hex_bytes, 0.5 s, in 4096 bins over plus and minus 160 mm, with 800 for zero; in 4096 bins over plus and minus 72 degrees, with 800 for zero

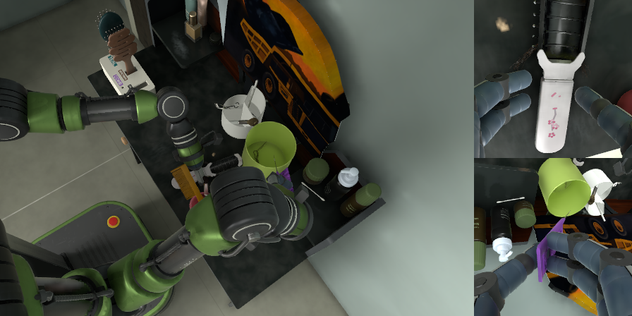R 139 672 213, 17 82 55, -79 -22 57, 0, tips 0 -12 147, 12 2 145, -12 0 143. L -23 997 365, 19 98 -8, 33 -14 -93, 39, tips 0 29 146, 12 -27 147, -12 -27 147. Base. Camera 1030, 7 92 38, 100 -8 0

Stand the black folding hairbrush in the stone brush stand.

800800800800800800FFF8008008008008008008008008007F780282C800800800B04800800800800800800800800800800800800
